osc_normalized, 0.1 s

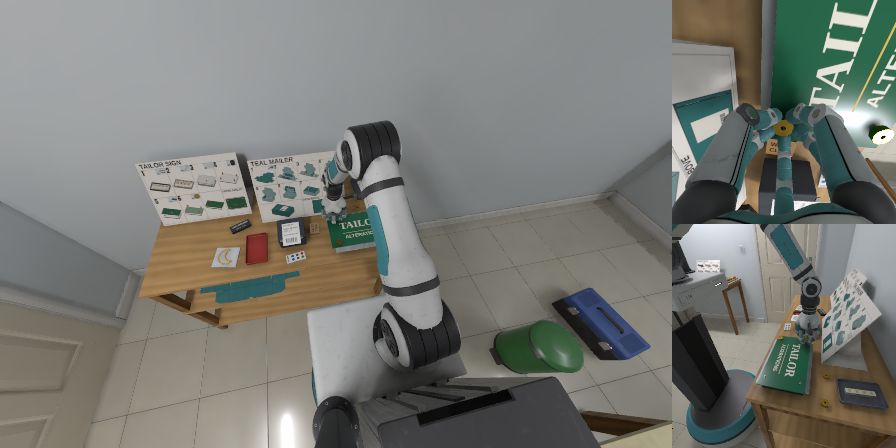R 625 57 870, 0 0 -100, -67 74 0, 20, tips 0 -18 147, 16 -5 146, 10 15 147, -11 16 147, -18 -6 147. Base. Head -11 55. Camera 14 173 1713, 56 -11 -82, -20 -98 0

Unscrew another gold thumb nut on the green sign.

[0.000, 0.002, -0.002, 0.001, 0.003, 0.305, 0.93, 0.000, 0.000, 0.000, 0.000, 0.000, 0.000, 0.000, 0.000, 0.000, 0.000, 0.000, 0.000, 0.000, 0.000, 0.000, 0.000, 0.000, 0.000, 0.000, 0.000]
